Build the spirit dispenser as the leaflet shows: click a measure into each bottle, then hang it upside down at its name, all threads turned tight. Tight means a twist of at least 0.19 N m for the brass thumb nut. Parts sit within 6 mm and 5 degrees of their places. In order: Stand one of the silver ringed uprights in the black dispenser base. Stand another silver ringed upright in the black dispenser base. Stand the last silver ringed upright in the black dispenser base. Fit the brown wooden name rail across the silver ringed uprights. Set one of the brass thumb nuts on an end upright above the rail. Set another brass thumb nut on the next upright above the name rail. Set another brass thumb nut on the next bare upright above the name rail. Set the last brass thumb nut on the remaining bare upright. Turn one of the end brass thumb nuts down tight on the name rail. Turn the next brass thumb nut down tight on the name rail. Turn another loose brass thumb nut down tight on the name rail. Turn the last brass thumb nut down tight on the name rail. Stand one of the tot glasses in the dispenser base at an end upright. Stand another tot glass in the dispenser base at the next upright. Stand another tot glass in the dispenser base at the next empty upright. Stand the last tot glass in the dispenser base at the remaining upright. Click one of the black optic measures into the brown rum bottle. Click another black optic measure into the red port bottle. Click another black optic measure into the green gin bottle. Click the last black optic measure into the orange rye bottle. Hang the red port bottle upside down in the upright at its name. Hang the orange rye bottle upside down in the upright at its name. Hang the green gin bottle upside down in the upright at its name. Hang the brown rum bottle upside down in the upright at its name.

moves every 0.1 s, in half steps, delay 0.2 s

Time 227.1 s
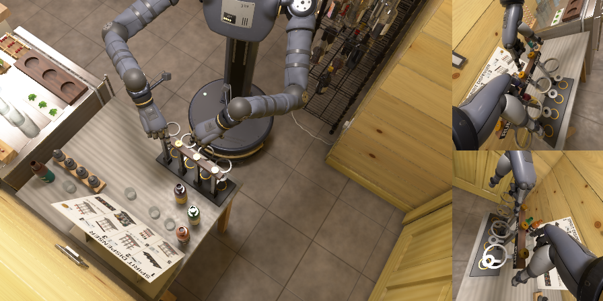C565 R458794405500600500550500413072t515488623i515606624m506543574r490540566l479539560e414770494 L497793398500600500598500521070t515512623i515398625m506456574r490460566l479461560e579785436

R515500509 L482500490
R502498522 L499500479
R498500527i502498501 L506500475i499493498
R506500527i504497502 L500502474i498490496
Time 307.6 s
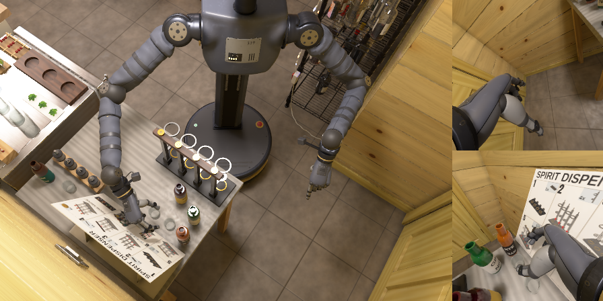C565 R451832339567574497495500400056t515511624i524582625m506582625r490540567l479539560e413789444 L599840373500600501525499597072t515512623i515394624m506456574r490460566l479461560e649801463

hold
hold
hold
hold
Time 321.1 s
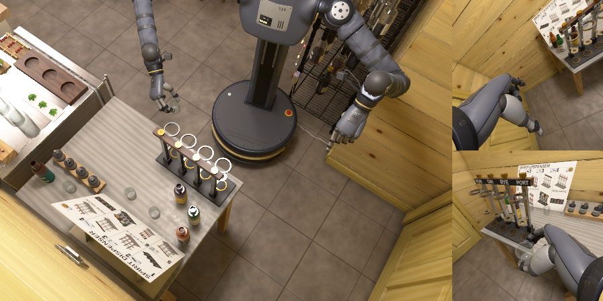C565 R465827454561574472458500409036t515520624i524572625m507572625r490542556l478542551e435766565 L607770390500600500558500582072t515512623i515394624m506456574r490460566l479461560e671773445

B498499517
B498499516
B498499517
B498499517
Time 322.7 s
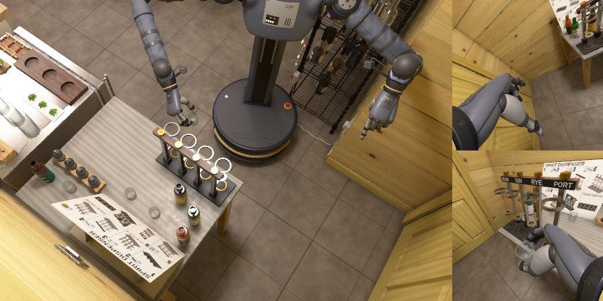C565 R484827439565574483475500403036t516521624i524572625m506572625r490543556l478542551e434766543 L635770402500600500542500591072t515512623i515394624m506456574r490460566l479461560e687773468

B499499503
hold
hold
hold
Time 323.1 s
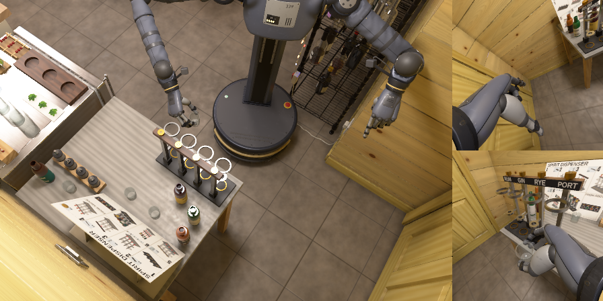C565 R485827439565574484476500403036t516521624i524572625m506572625r490543556l478542551e434766541 L637770403500600500541500591072t515512623i515394624m506456574r490460566l479461560e689773470

B500500500
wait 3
Rt501520495
hold
hold
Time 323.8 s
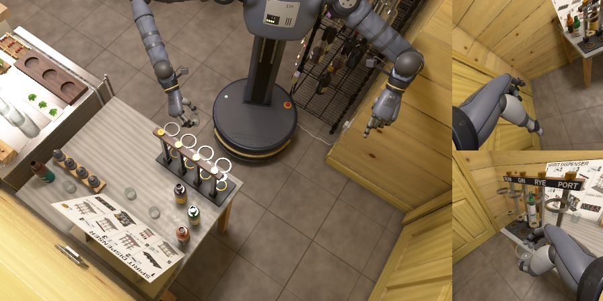C565 R485827439565574484476500403036t516521624i524572625m506572625r490543556l478542551e434766541 L637770403500600500541500591072t515512623i515394624m506456574r490460566l479461560e689773470

hold
hold
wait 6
R512500490
R528502477500502500500
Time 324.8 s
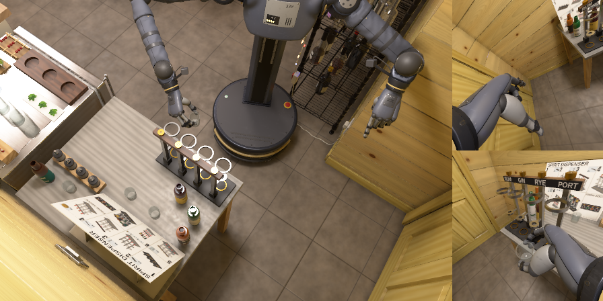C565 R485827439565574484476500403036t515521624i524572625m506572625r490543556l478542551e434766541 L637770403500600500541500591072t515512623i515394624m506456574r490460566l479461560e689773470

R549510457502506499500
R562520441503512498500
R564530433506526501500e554626451
R557538433509540506500
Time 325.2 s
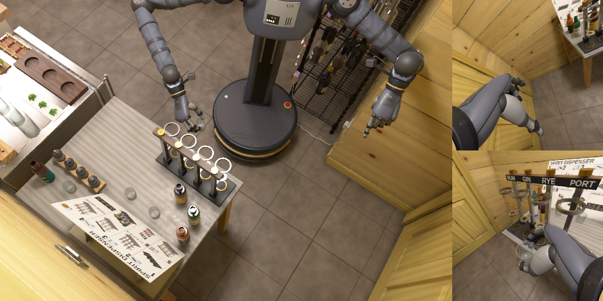C565 R493829432565574483473501404036t515521624i524572625m506572625r490543556l478542551e436774537 L637770403500600500541500591072t515512623i515394624m506456574r490460566l479461560e689773470

R547540439512552507500
R539536446513558509500
R534532457511562510500
R530528462508564509500
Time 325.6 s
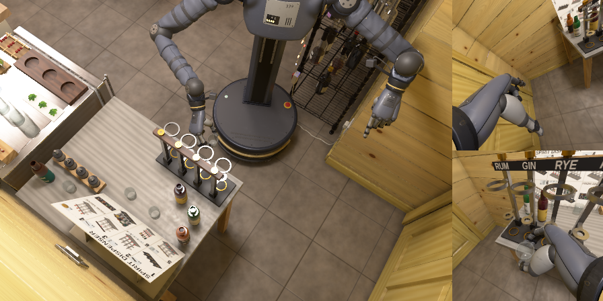C565 R505837417555578469444507417036t515521624i524572625m506572625r490543556l478542551e451802526 L637770403500600500541500591072t515512623i515394624m506456574r490460566l479461560e689773470

R531524466505564508500
R530520469504564510500e610542437
R529518472501564509500e607526437
R529516472498564508500e610514437
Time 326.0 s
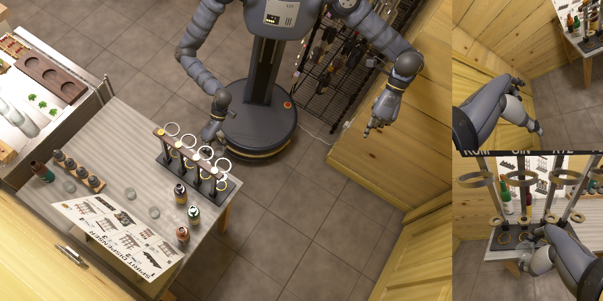C565 R511843408531582453412506453036t515521624i524572625m506572625r490543556l478542551e476819513 L637770403500600500541500591072t515512623i515394624m506456574r490460566l479461560e689773470

R529514472495564508500e608502438
R529510472493562507500e605490438
R527508468489560505500e596476434
R521506463484554505500e573458428
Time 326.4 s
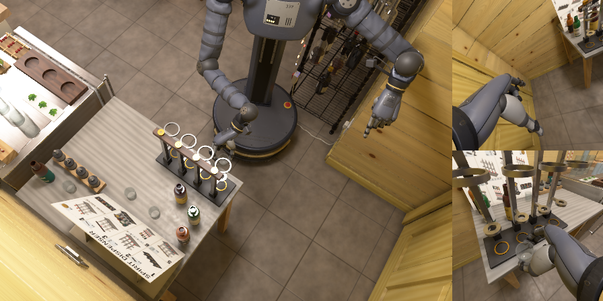C565 R516846401501582442400501500036t515521624i524572625m506572625r490543556l478542551e499823499 L637770403500600500541500591072t515512623i515394624m506456574r490460566l479461560e689773470

R507504455481540507500e542448428
R492504450481526507500e521448437
R481504448480514506500e507454448
R478504450481504507500e500460460
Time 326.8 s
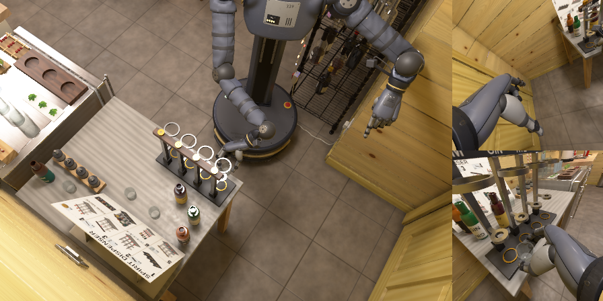C565 R518847392475573437406498535036t515521624i524572625m506572625r490543556l478542551e515814484 L637770403500600500541500591072t515512623i515394624m506456574r490460566l479461560e689773470

R481504462487500506500e499470472
R489502476492500503500e502480485
R495500489496498500500
hold
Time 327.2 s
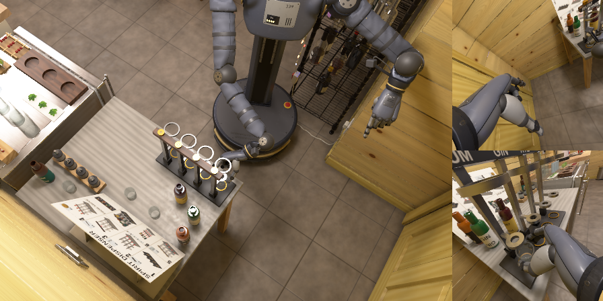C565 R514848382469564430408499540036t515521624i524572625m506572625r490543556l478542551e517805475 L637770403500600500541500591072t515512623i515394624m506456574r490460566l479461560e689773470

R498500501
hold
hold
hold
R498506501
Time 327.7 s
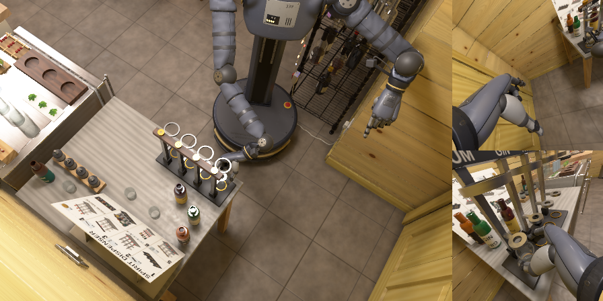C565 R514848380469563428408499539036t515521624i524572625m506572625r490543556l478542551e517804474 L637770403500600500541500591072t515512623i515394624m506456574r490460566l479461560e689773470

R498512501e501496494
R500512500e500492493
R501506502e498496494
R500502504502500499500e495498496
R500500504506500498500e494494494
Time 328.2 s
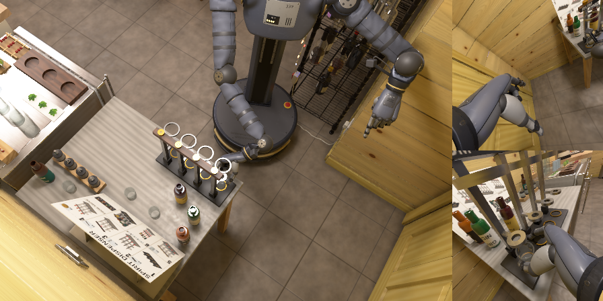C565 R513850380469563428408499539036t515521624i524572625m506572625r490543556l478542551e517804473 L637770403500600500541500591072t515512623i515394624m506456574r490460566l479461560e689773470

R500500500513500494500e497484488
R497502495519500493500
R495500492519500493500e503474479
R497500492515500493500e503476479
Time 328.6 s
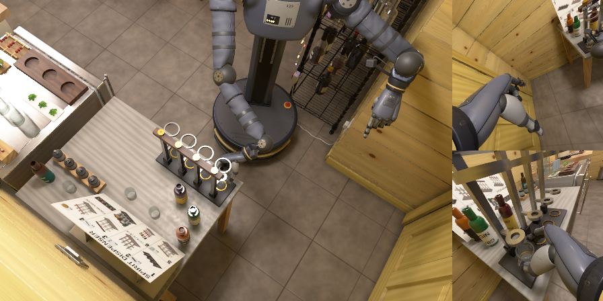C565 R514851381471567432408499539036t515521624i524572625m506572625r490543556l478542551e516802472 L637770403500600500541500591072t515512623i515394624m506456574r490460566l479461560e689773470

R497500495510500496500
R500500500503500498500
R501500502
hold
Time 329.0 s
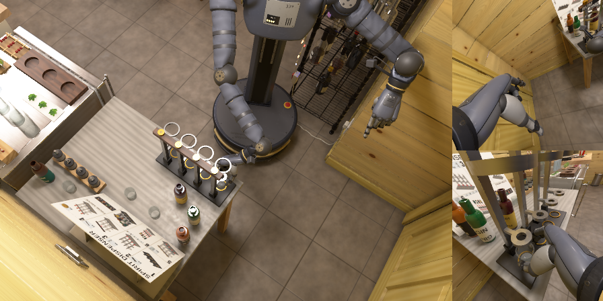C565 R513851380474575440408498539036t515521624i524572625m506572625r490543556l478542551e517797468 L637770403500600500541500591072t515512623i515394624m506456574r490460566l479461560e689773470

hold
Rt501515497i499492498m500493498
R500500500t500505499i499497499m500498499
Rt500499500i500501500m500501500
Rt500498500i500502500m500502500
Rt500497500i500503500m500503500
Rt500496500i500504500m500504500
Rt500492500i500508500m500508500r500499502l500500503
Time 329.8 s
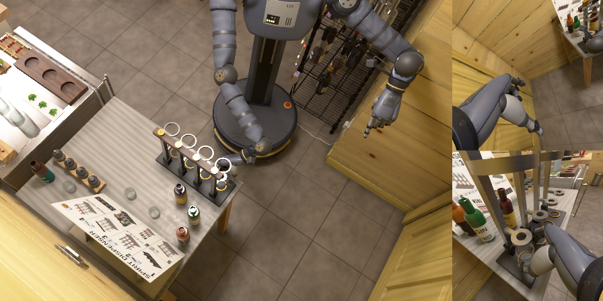C565 R513851380474575440408499539040t515519624i524574625m506574625r490543556l478542551e517797469 L637770403500600500541500591072t515512623i515394624m506456574r490460566l479461560e689773470

Rt500494500r500498506l500499503
Rr500499504l501498506
Ri500501500r500499503l500499504
Rr500500502l500500503
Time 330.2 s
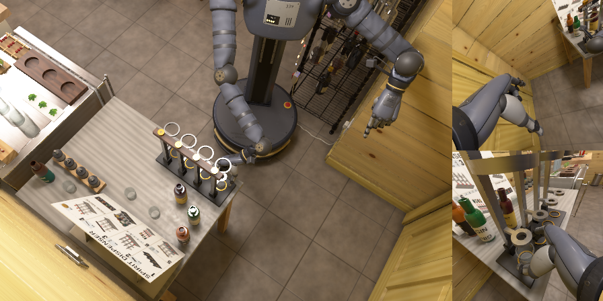C565 R513851380474575440408499539054t515512624i524581625m506581625r490542559l478541553e517797469 L637770403500600500541500591072t515512623i515394624m506456574r490460566l479461560e689773470

Rl500500502
Rr500500502
Rr500500502
Rr500500502l500500501
Rr500500502
hold
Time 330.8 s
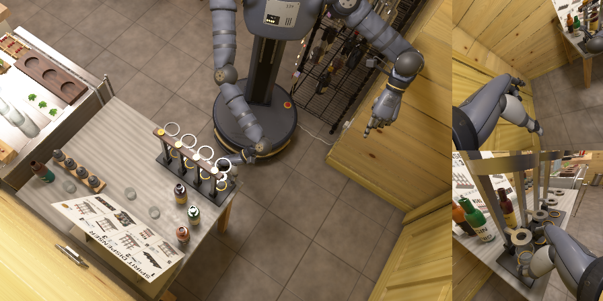C565 R513851380474575440408499539056t515511624i524582625m506582625r490541564l478540558e517797469 L637770403500600500541500591072t515512623i515394624m506456574r490460566l479461560e689773470

Rr500499501l501499501
hold
R500498500
R502490506e485498498
R505480516e469500500
R511468529e459508507
R516456540502498499500
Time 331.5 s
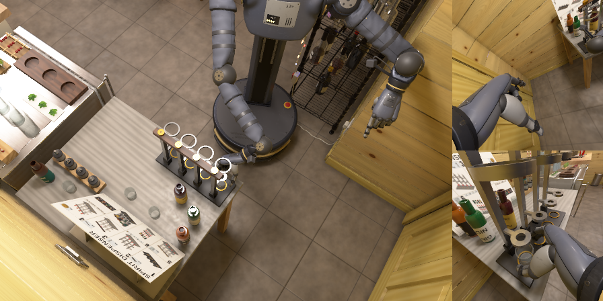C565 R514850381474575440408499539056t515511624i524582625m506582625r490540566l479539560e515797468 L637770403500600500541500591072t515512623i515394624m506456574r490460566l479461560e689773470

R513454546503490493500
R506460551505482485500
R494478561508470476500
R481492571511460469500e381522566
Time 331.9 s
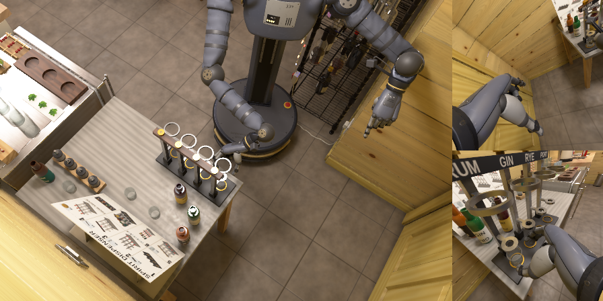C565 R517841390480577440406502534056t515511624i524582625m506582625r490540566l479539560e504800471 L637770403500600500541500591072t515512623i515394624m506456574r490460566l479461560e689773470

R464502582512454466500e367514585
R450508586510452467500e364502603
R436508586508454471500e369486614
R427506579504458473500e376466622
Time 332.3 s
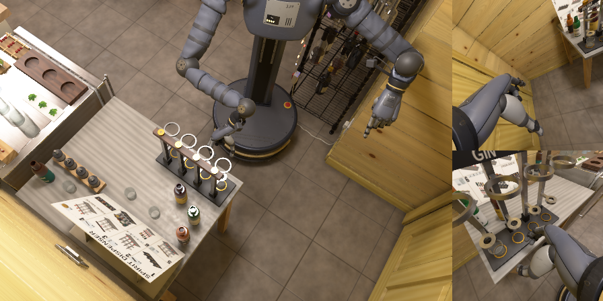C565 R513839406516582445403522505056t515511624i524582625m506582625r490540566l479539560e479804485 L637770403500600500541500591072t515512623i515394624m506456574r490460566l479461560e689773470

R420504572502462477500e388446621
R413498565500466481500e402428617
R407494555498470485500e418414606
R401490546494472490500
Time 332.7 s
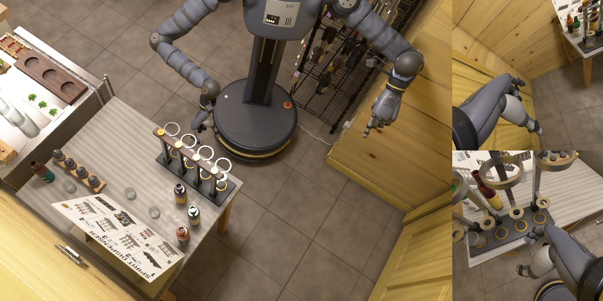C565 R498841424546578458411540477056t515511624i524582625m506582625r490540566l479539560e452798511 L637770403500600500541500591072t515512623i515394624m506456574r490460566l479461560e689773470

R398486534491474494500
R397484525489478498500
R394482513485482502500
R395482503484484508500
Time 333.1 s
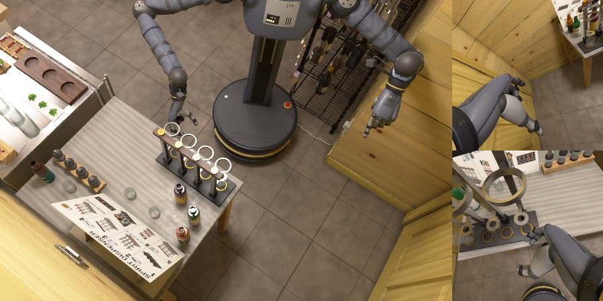C565 R476838433559572465421544457056t515511624i524582625m506582625r490540566l479539560e437778532 L637770403500600500541500591072t515512623i515394624m506456574r490460566l479461560e689773470

R396480490480484513500
R401482478477484517500
R409484461478486521500
R416488447477486524500
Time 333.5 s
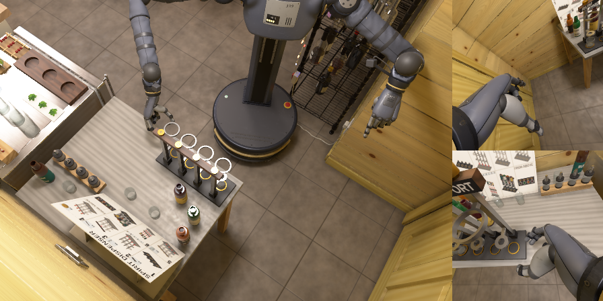C565 R453834433559571462425531442056t515511624i524582625m506582625r490540566l479539560e434764540 L637770403500600500541500591072t515512623i515394624m506456574r490460566l479461560e689773470

R428494435478484521500
R438498428480484520500
R457500440485488517500
R476502458490490511500
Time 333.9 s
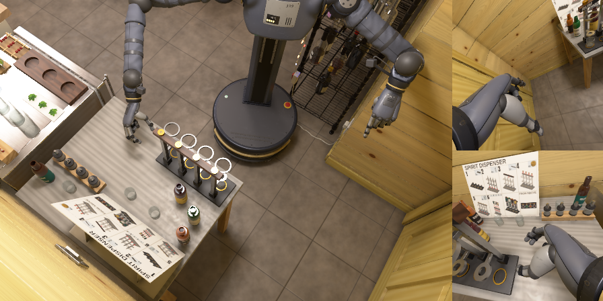C565 R435831420552573457429509430056t515511624i524582625m506582625r490540566l479539560e435769536 L637770403500600500541500591072t515512623i515394624m506456574r490460566l479461560e689773470

R490500478
R498500494
hold
hold
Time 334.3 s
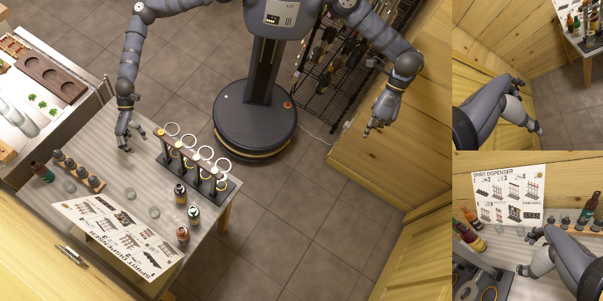C565 R430832412550574455433500425056t515511624i524582625m506582625r490540566l479539560e438777528 L637770403500600500541500591072t515512623i515394624m506456574r490460566l479461560e689773470

hold
B507500502
B520500506
B535500511
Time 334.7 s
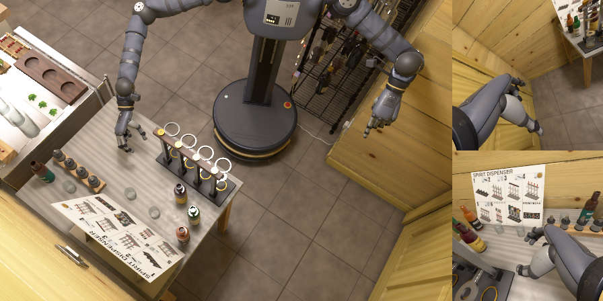C565 R430832412550574455433500425056t515511624i524582625m506582625r490540566l479539560e438777528 L637770403500600500541500591072t515512623i515394624m506456574r490460566l479461560e689773470

B547501515
B554501517
B557501516
B555501515
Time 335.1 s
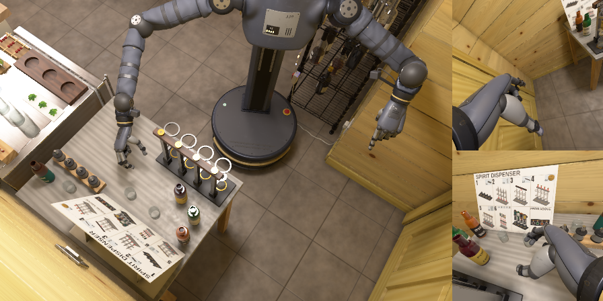C565 R432832391552574457436500423056t515511624i524582625m506582625r490540566l479539560e436777511 L639770389500600500538500593072t515512623i515394624m506456574r490460566l479461560e689773459

B548501514
B537501510
B523500505
hold
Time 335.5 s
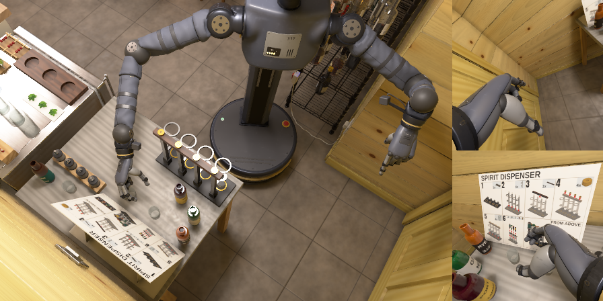C565 R436832361554574460440500420056t515511624i524582625m506582625r490540566l479539560e435777481 L643771369500600500533500594072t515512623i515394624m506456574r490460566l479461560e689773441

hold
hold
hold
hold
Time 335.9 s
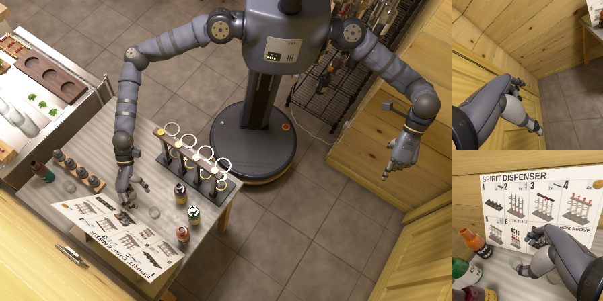C565 R437832358554574460440500420056t515511624i524582625m506582625r490540566l479539560e434777473 L644770366500600500533500594072t515512623i515394624m506456574r490460566l479461560e690773436

hold
hold
hold
R499508503
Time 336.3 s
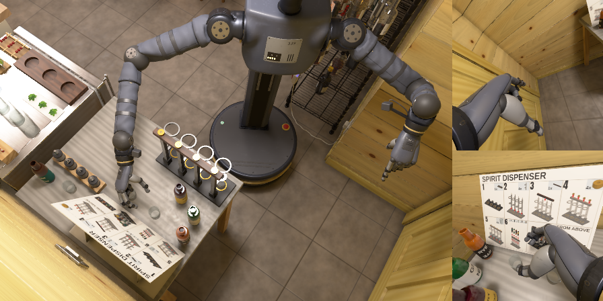C565 R437832357554574460440500420056t515511624i524582625m506582625r490540566l479539560e434777474 L644771365500600500533500594072t515512623i515394624m506456574r490460566l479461560e690773437

R499522498
R502534496
R501538497
R502532499
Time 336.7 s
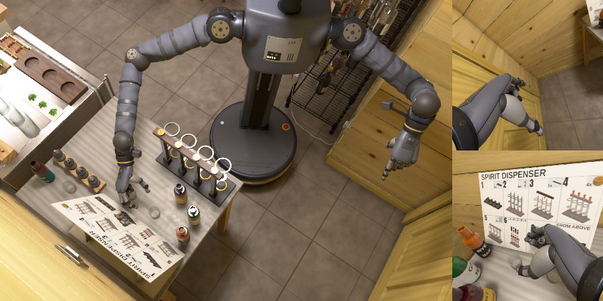C565 R437835357554574460440500420056t515511624i524582625m506582625r490540566l479539560e435779473 L644770366500600500533500594072t515512623i515394624m506456574r490460566l479461560e690773437

R502522499
R502512499
hold
hold
